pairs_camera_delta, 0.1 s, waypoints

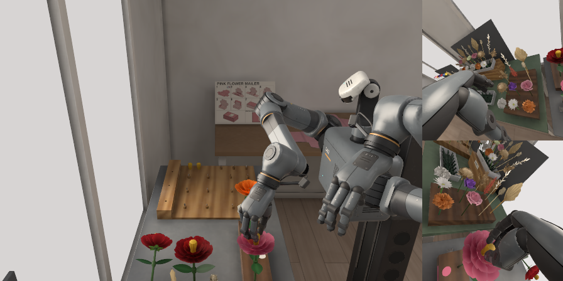R 127 259 976, 0 90 43, -71 30 -64, 12, tips 15 31 123, 25 60 125, 6 60 125, -14 43 56. L 276 144 727, 0 91 42, 80 -25 55, 96, tips 17 13 122, 29 -106 123, 6 -107 125, -18 -107 121. Base. Camera 910, -1 -91 -42

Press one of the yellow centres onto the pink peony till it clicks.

R: position x=+0 y=+0 z=+1 rotation rx=+0.1 ry=+0.0 rz=+0.1 grip=+1 thumb thumb_x=+0 thumb_y=+0 thumb_z=+0 index index_x=+0 index_y=+1 index_z=+0 middle middle_x=+0 middle_y=+1 middle_z=+0 ring ring_x=+0 ring_y=-2 ring_z=+2 | L: position x=+0 y=-1 z=+0 rotation rx=-0.1 ry=+0.2 rz=+0.0 | base forward=+0 left=+0 turn_left=+0.0
